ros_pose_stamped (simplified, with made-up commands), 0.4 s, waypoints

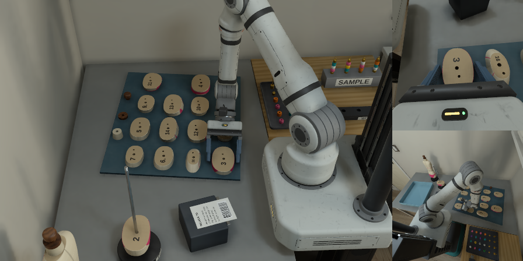R 281 -155 24, 8 73 -68, 99 -10 0, 83. Base. Camera 404 871 1153, -2 -72 -70, -100 4 0
pose: {position: {x: 0.2807, y: -0.1550, z: 0.0242}, orientation: {x: -0.681, y: -0.613, z: -0.297, w: 0.268}}
gripper: {position: 0.0835}
base: {forward: 0.0000, left: 0.0000, turn_left: 0.000}

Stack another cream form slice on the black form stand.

pose: {position: {x: 0.2806, y: -0.1550, z: 0.0240}, orientation: {x: -0.681, y: -0.614, z: -0.296, w: 0.267}}
gripper: {position: 0.0605}
